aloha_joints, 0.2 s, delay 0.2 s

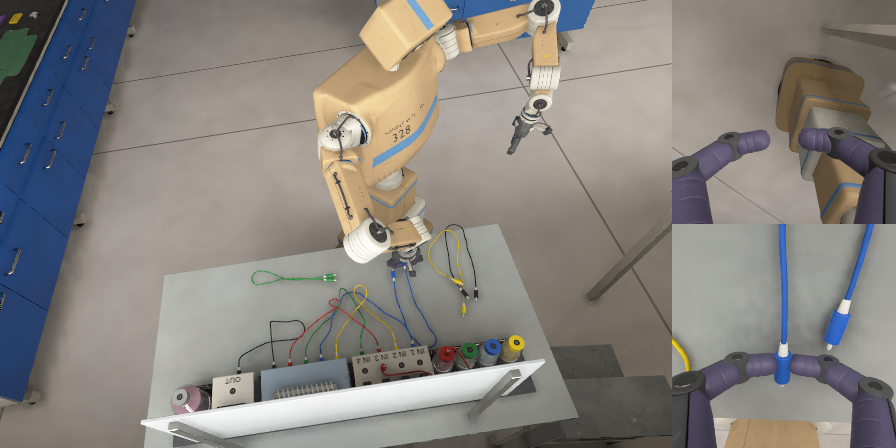R joints 82 39 -124 113 -51 -13 -70, 261 -256 15, -10 9 -99, -68 -74 0, 7, tips 0 -13 129, 0 11 130. L joints 113 39 -126 111 -65 16 -98, 337 294 171, -13 -3 -99, 24 -97 0, 21, tips 0 19 130, 0 -19 131. Torso joints 570. Base. Camera 607 -859 1312, -41 38 -83, 77 64 -9
[1.966, 0.685, -2.206, 1.935, -1.129, 0.277, -1.715, 0.17, 0.000, 0.019, 0.130, 0.000, -0.019, 0.131, 1.432, 0.685, -2.171, 1.967, -0.898, -0.233, -1.214, 0.06, 0.000, -0.013, 0.129, 0.000, 0.011, 0.130, 0.570, 0.000, 0.000, 0.000]

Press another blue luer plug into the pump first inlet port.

[1.968, 0.685, -2.206, 1.937, -1.130, 0.278, -1.714, 0.17, 0.000, 0.020, 0.130, 0.000, -0.019, 0.131, 1.706, 0.854, -2.084, 2.140, -1.010, 0.048, -1.252, 0.00, 0.000, 0.000, 0.121, 0.000, -0.010, 0.116, 0.570, 0.000, 0.000, 0.000]
